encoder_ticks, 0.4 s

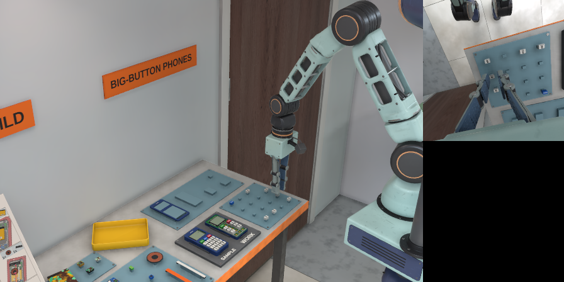R joints -17 27 -14 122 12 32 -15, 431 39 50, -1 0 -100, -17 99 0, 22. Torso joints 352. Base. Camera -467 1121 898, 67 -59 -44, -66 -75 0
1850,2357,1889,3435,2187,2418,1874,22,352,0,0,2048

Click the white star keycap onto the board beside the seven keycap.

1862,2384,1896,3436,2196,2389,1861,22,353,0,0,2048
